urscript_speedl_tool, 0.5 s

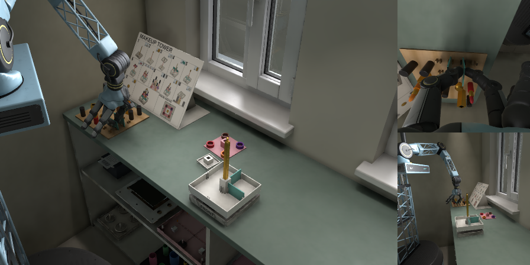R -344 954 1378, -15 98 13, -68 -1 -74, 0, tips 0 -12 176, 30 123 158, 0 10 178, -30 124 158. Base. Camera 1009, 0 59 80, 100 0 0

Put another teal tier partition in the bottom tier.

speedl(in_tool([0.025, -0.001, -0.083, -0.11, 0.00, -0.50]), a=5)
rq_move(255)
set_thumb([0.000, 0.019, -0.010])
set_index([0.000, -0.023, 0.016])
set_middle([0.000, -0.027, -0.017])
set_ring([0.000, -0.021, 0.016])
set_base([0.000, 0.000, 0.000])
